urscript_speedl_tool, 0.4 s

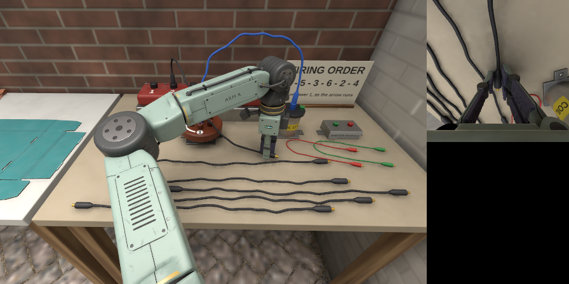R 166 438 475, 8 100 -2, 33 0 94, 14. Base. Camera 1308, 0 64 76, 100 0 0

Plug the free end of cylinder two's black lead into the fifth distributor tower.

speedl(in_tool([0.003, 0.003, -0.074, -0.23, 0.22, 0.20]), a=5)
rq_move(255)
set_base([0.000, 0.000, 0.000])
